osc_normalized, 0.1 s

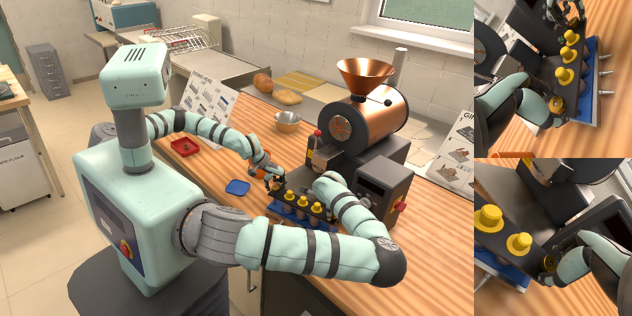R 503 -249 122, -1 -1 -100, 100 2 -1, 21, tips 11 16 104, 12 62 105, 6 37 55. L 476 -30 123, -1 0 -100, -78 62 1, 21, tips 13 -17 104, 13 -64 106, 5 -37 55. Base. Camera -247 -559 870, 58 58 -57, 70 -71 -1

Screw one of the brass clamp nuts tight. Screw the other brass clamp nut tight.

[0.001, -0.003, 0.000, -0.006, 0.018, 0.317, 0.47, 0.000, 0.000, 0.000, 0.000, 0.000, 0.000, 0.000, 0.000, 0.010, 0.001, -0.004, -0.003, -0.005, -0.002, 0.308, 0.46, 0.000, 0.000, 0.000, 0.000, 0.000, 0.000, 0.000, 0.000, 0.013, 0.000, 0.000, 0.000]
